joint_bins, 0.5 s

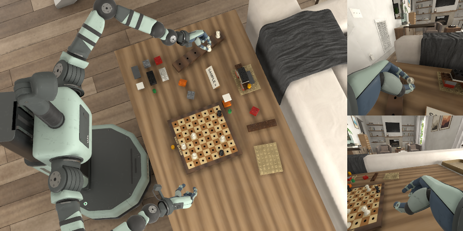R joints 119 82 53 124 23 13 -21, 509 -241 159, 26 72 -65, 94 -34 1, 18, tips 13 18 104, 13 61 105, 5 36 62, -8 33 55. L joints 126 53 26 95 18 24 14, 633 387 117, 56 -39 -73, -57 -82 -1, 5, tips 13 -25 105, 13 -49 106, 6 -37 53, -9 -36 48. Torso joints 587. Base. Camera 595 -526 1868, -7 32 -94, 99 -5 -9

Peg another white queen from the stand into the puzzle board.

128 128 128 128 128 128 128 57 128 128 128 128 128 128 128 128 128 128 128 128 127 107 136 163 116 139 121 0 128 128 128 128 128 128 128 128 128 128 128 128 128 128 128 128
